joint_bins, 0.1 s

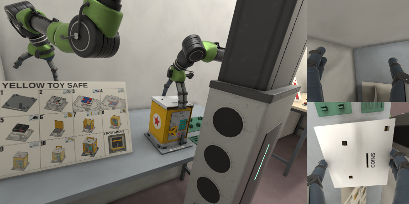R joints -72 -32 128 -40 -88 -99, 208 -62 204, 1 2 -100, -98 18 -1, 126, tips 0 -74 145, 12 72 147, -12 72 146. L joints 24 16 89 29 -104 39, 615 392 261, 52 17 -84, -33 -86 -38, 126, tips 0 75 145, 12 -74 147, -12 -74 147. Torso joints 830. Base. Camera -242 437 410, 72 -62 -32, -62 -78 11

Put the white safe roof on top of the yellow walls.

128 129 128 128 127 127 231 128 128 128 128 128 128 128 128 128 128 128 128 128 128 128 255 128 128 128 128 128 128 128 128 128 128 128 128 128
